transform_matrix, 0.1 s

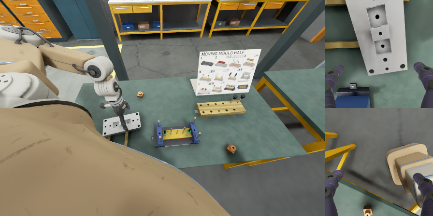R 288 -418 172, 0 0 -100, -94 34 0, 123, tips 0 -70 146, 0 69 147. L 211 379 101, 4 -5 -100, 76 66 0, 122, tips 0 69 146, 0 -69 147. Base. Head 35 55. Camera 74 42 635, 47 33 -82, 58 -82 0
right matrix: -0.342 -0.940 -0.001 0.288 -0.940 0.342 0.003 -0.418 -0.003 0.002 -1.000 0.172; gripper: 0.123; thumb: 0.000 -0.070 0.146; index: 0.000 0.069 0.147
left matrix: -0.654 0.755 0.042 0.211 0.753 0.656 -0.052 0.379 -0.067 -0.002 -0.998 0.101; gripper: 0.122; thumb: 0.000 0.069 0.146; index: 0.000 -0.069 0.147
base: 0.000 0.000 0.000
head: 0.616 0.959

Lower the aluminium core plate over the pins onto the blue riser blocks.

right index: 0.000 0.070 0.147
left matrix: -0.729 0.684 0.017 0.191 0.684 0.730 -0.010 0.407 -0.020 0.004 -1.000 0.087; gripper: 0.123; thumb: 0.000 0.070 0.146; index: 0.000 -0.069 0.146
